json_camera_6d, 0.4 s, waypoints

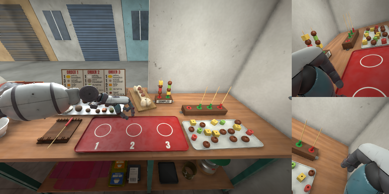R 648 38 368, 0 83 56, 17 -55 82, 119, tips 21 -14 152, 30 130 154, 6 130 155. L -102 113 599, 35 82 46, -82 50 -28, 7, tips 21 -38 153, 23 -78 155, 9 -55 93. Base. Head 10 34. Camera 507, 0 -83 -56
{"right": {"position": [0.648, 0.038, 0.368], "rotation": [-0.985, -0.098, 0.143, 0.173, -0.551, 0.816], "gripper": 0.119, "thumb": [0.021, -0.014, 0.152], "index": [0.030, 0.130, 0.154], "middle": [0.006, 0.130, 0.155]}, "left": {"position": [-0.102, 0.113, 0.599], "rotation": [0.459, 0.276, -0.845, -0.818, 0.502, -0.280], "gripper": 0.007, "thumb": [0.021, -0.038, 0.153], "index": [0.023, -0.078, 0.155], "middle": [0.009, -0.055, 0.093]}, "base": [0.000, 0.000, 0.000], "head": [0.174, 0.592]}

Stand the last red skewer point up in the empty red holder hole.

{"right": {"position": [0.648, 0.039, 0.368], "rotation": [-0.985, -0.097, 0.144, 0.173, -0.550, 0.817], "gripper": 0.119, "thumb": [0.021, -0.014, 0.152], "index": [0.030, 0.130, 0.154], "middle": [0.006, 0.130, 0.155]}, "left": {"position": [-0.254, 0.123, 0.587], "rotation": [0.322, 0.555, -0.767, -0.929, 0.341, -0.144], "gripper": 0.007, "thumb": [0.021, -0.038, 0.153], "index": [0.023, -0.077, 0.155], "middle": [0.009, -0.055, 0.093]}, "base": [0.000, 0.000, 0.000], "head": [0.173, 0.592]}
